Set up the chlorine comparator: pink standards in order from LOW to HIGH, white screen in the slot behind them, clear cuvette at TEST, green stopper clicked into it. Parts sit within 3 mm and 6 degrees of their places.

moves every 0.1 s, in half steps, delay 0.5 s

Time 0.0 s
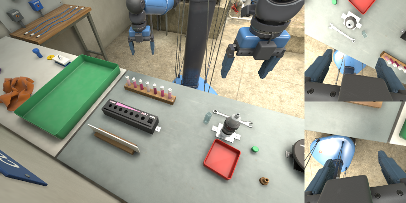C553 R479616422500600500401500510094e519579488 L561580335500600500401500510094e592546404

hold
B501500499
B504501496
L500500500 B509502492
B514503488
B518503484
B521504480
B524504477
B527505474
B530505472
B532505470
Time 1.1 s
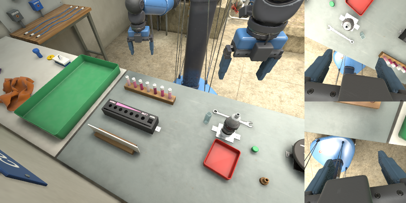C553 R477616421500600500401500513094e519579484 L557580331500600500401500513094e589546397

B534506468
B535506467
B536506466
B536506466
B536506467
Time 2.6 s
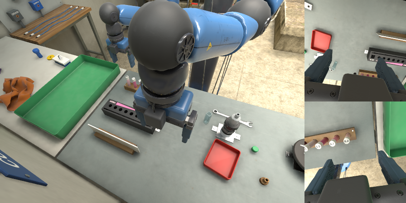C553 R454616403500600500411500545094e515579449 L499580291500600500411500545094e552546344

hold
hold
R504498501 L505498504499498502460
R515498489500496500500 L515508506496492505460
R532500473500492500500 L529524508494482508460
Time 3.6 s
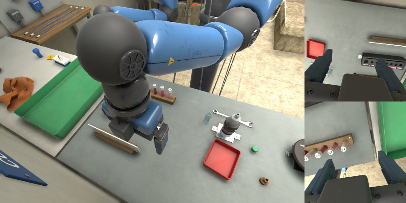C553 R452616399500600500413500549094e514579446 L490582288498600498411499546094e549552340

R564500445498484499500 L573556526504456505500
R549502456498488499500 L574558524506454505500
R532502469498492499500 L576558525506454505500
R517500483 L578556529511456498500
L579554530516456492500
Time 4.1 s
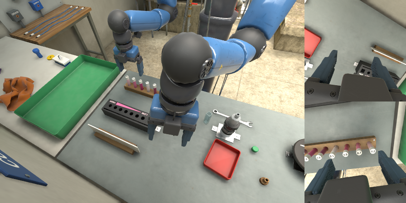C553 R471617384500600500406499534094e511579449 L508595294485598485401487510060e570571356

L575552530518458488500
L569548528518460488500
L552538520516470492500
L534526515512480494500
L517512507506490495500
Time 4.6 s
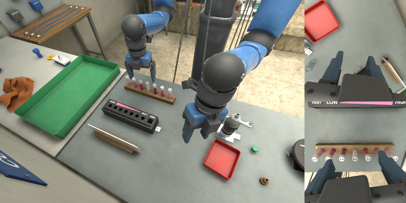C553 R481617375500600500404500527094e508580447 L529611301490599487407486466050e585577368

hold
hold
hold
hold
hold
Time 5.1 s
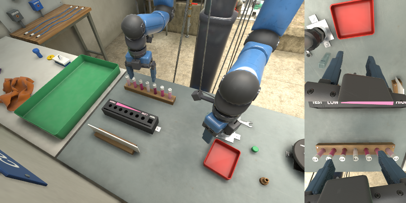C553 R481617375500600500404500527094e508580447 L543622307500600500420500440050e589579371

L498498499
hold
hold
hold
R500502503500486500460
R503504507500470500460
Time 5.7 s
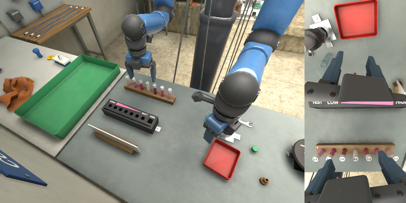C553 R481617375500600500404500527094e508580447 L543622307500600500420500440050e588578371

R504508508500458500460
R505510511500446500500
R506512512502440501460
R506512512500438500466
R505510514500438500500
R505510514500438500500
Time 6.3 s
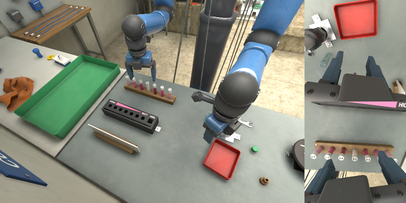C553 R481618376500600500401500512087e509579449 L543622307500600500420500440050e588578371

R506512512500436500500
R505512511500436500500
R505512511500440500500
R503514510500444500500
R503518507500456500500
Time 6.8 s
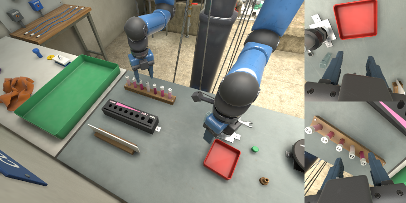C553 R482621379500600500410500456049e510579453 L543621307500600500420500440050e588578371

R502520504500470500500
R500514503500486500500
R502506501500496500500
R502500501
hold
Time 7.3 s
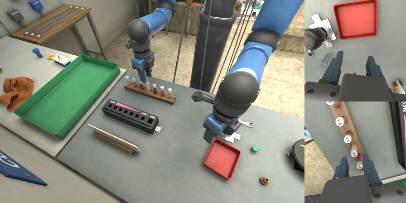C553 R483625382500600500448500414032e512578456 L543621307500600500420500440050e588578371

hold
hold
R500522500
R500542500
R500546500
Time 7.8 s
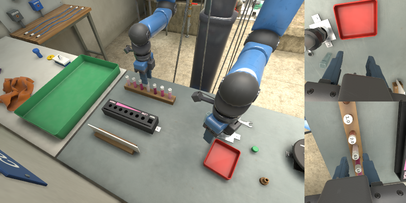C553 R484627383500600500457500410032e512578457 L543621307500600500420500440050e588578371

R500540500
R500524500
hold
hold
R500498500500500500480
hold
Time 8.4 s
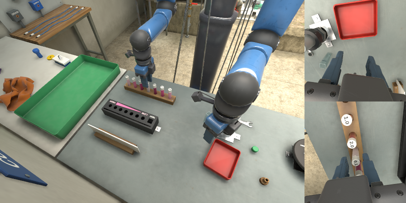C553 R484635383500600500457500410032e512578457 L543621307500600500420500440050e588578371

hold
hold
hold
hold
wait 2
R500482500
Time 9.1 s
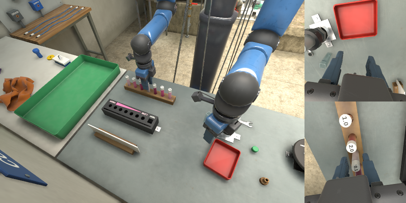C553 R484637382500600500457500410029e512578457 L543621307500600500420500440050e588578371

R500460500
R500440493
R500430480
R501446451
R500468421
R501486407
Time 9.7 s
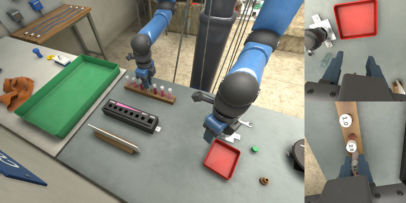C553 R484635382500600500457500410016e512578457 L543621307500600500420500440050e588578371

R502494402
R498498404
R492500408
R487504416
R480508426
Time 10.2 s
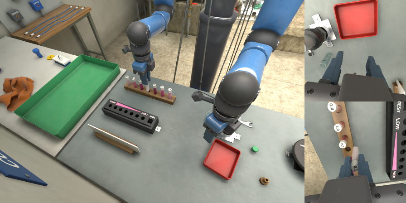C553 R484621370500600500457500410016e506580441 L543621307500600500420500440050e588578371

R479508443
R484506464
R493504483
R498500496
hold
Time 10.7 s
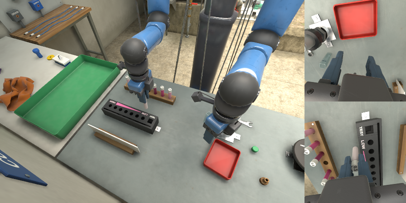C553 R482622344500600501457501410016e500578418 L543621307500600500420500440050e588578371

hold
R502508501
R500518500
R500522500
R499524502
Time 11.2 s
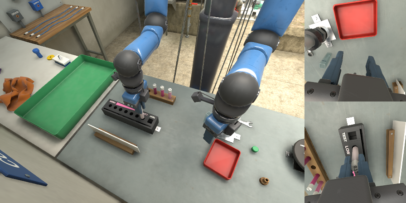C553 R479623337500600500457500410016e499576414 L543622307500600500420500440050e588578371

R500534503
R502540501
R500536500
R500528500500500500516
R500516500
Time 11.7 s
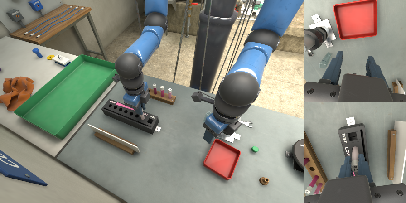C553 R479627337500600500457500410016e499577414 L543622307500600500420500440050e588578371

hold
hold
hold
hold
hold
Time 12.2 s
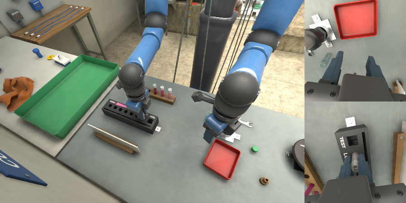C553 R479636338500600500457501410016e499577415 L543621307500600500420500440050e588578371

hold
R500478500
R499456502
R493442517
R483438537
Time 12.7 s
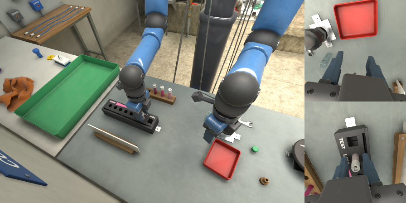C553 R479637338500600500457500410032e499577415 L543621307500600500420500440050e588578371

R469460564
R457486583
R455500593
R455500593
R455500593
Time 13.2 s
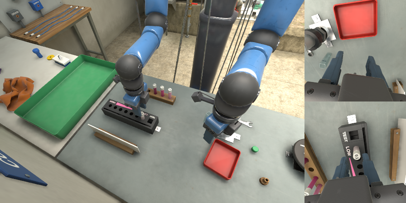C553 R477625341500600500457500410032e499577418 L543622307500600500420500440050e588578371

R456500592
R454502590
R456502592
R467508590
R483514584
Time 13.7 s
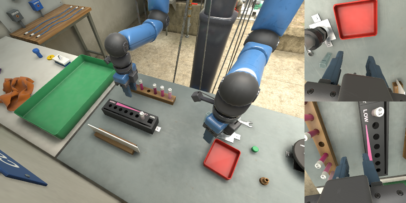C553 R465623366501600500457500410032e503580434 L543621307500600500420500440050e588578371

R499518563
R508516540
R508510520
hold
hold
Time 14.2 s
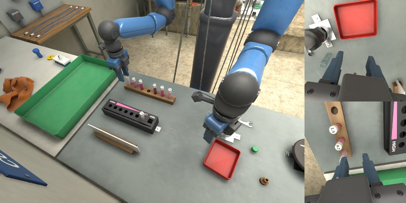C553 R455625390501600500457500410032e512580445 L543621307500600500420500440050e588578371

hold
R500520500
R500542500
R501548498
R501540498
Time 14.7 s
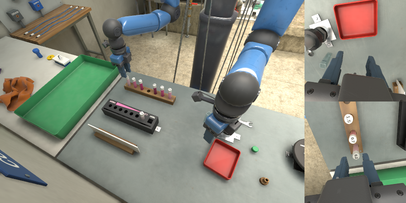C553 R457627396500600500457500410032e516579448 L543621307500600500420500440050e588578371

R500522500
hold
R500500500
R500500500499500502481
hold
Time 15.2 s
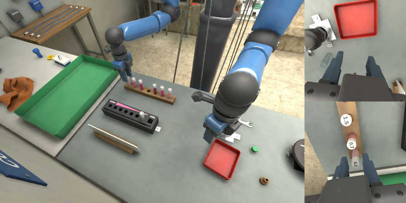C553 R457636395500600500457501410032e516579448 L543621307500600500420500440050e588578371

hold
hold
hold
hold
R500480500500500500496
R501458498
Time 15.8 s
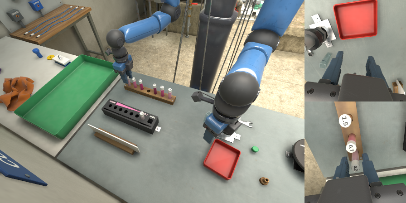C553 R457637395500600500457500410017e516579449 L543621307500600500420500440050e588578371

R504438491
R510428480
R522446452
R537474425
R541490413
R542496412
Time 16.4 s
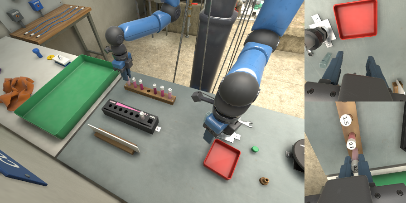C553 R457631395500600500457500410015e516579449 L543621307500600500420500440050e588578371

R543498410
R543498410
R539500409
R530502408
R510506411
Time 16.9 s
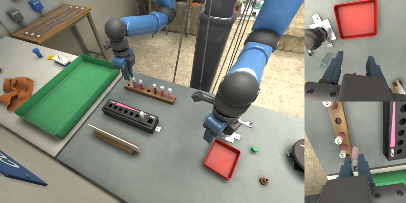C553 R465621378499600500457500410015e507580442 L543621307500600500420500440050e588578371

R494510419
R486510438
R487506461
R491502481
hold
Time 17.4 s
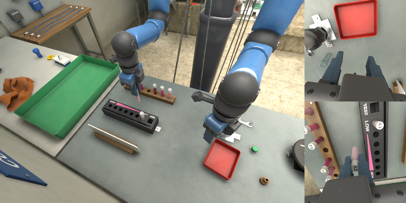C553 R475621353499600500457500410015e500579424 L543621307500600500420500440050e588578371

hold
hold
R500508500
R500518500
R500524500
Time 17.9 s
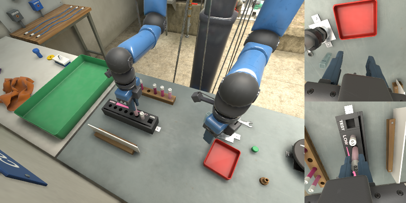C553 R472623341500600500457500410015e497577416 L543622307500600500420500440050e588578371

R502526501
R502534501
R500540500
R500536500
R500528500500500500517
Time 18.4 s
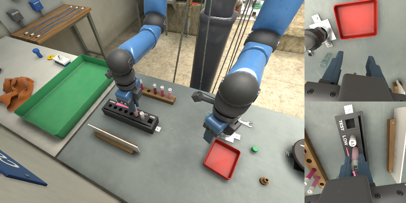C553 R472626341500600500457500410015e497577416 L543622307500600500420500440050e588578371

R500516500
R500504500
hold
hold
hold
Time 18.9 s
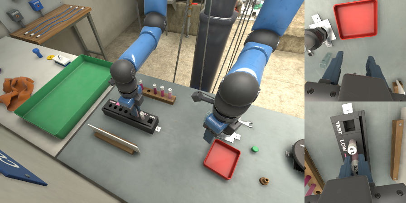C553 R472635341500600500457500410015e498577416 L543621307500600500420500440050e588578371

hold
hold
R500480500
R503460502
R513444509
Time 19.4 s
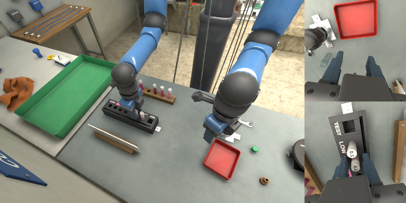C553 R472636341500600500457500410032e498577416 L543621307500600500420500440050e588578371

R529438518
R554458532
R573484546
R583498553
R583500553
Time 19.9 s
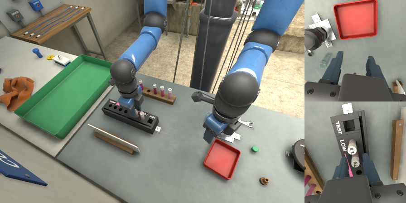C553 R472631341500600500457500410032e498577417 L543622307500600500420500440050e588578371

R581500551
R580502550
R570508553
R559516555
R539518545
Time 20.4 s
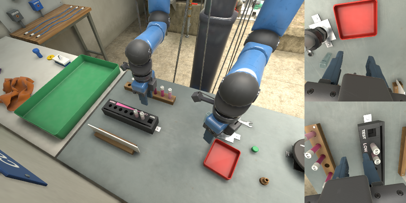C553 R490623352499600500457500410032e504580431 L543622307500600500420500440050e588578371

R521514532
R510508517
hold
hold
hold
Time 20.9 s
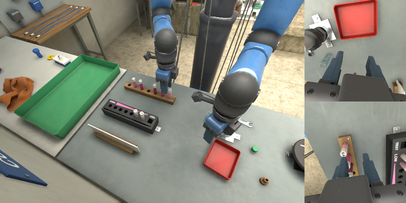C553 R509625367499600500457500410032e504580446 L543622307500600500420500440050e588578371

hold
R500522500
R500542500
R500546500
R500540500
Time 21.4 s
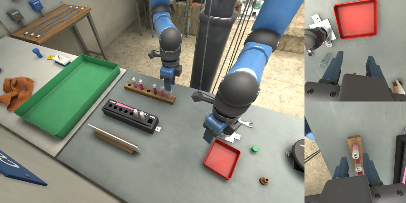C553 R511627370500600500457500410032e504579448 L543622307500600500420500440050e588578371

R500524500
hold
hold
R500500500500502500480
hold
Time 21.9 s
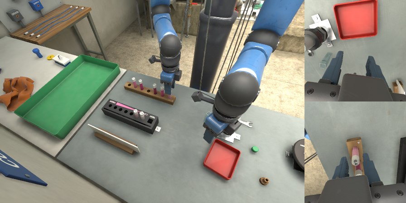C553 R511635369500600500457500410032e504579449 L543621307500600500420500440050e588578371

hold
hold
hold
hold
hold
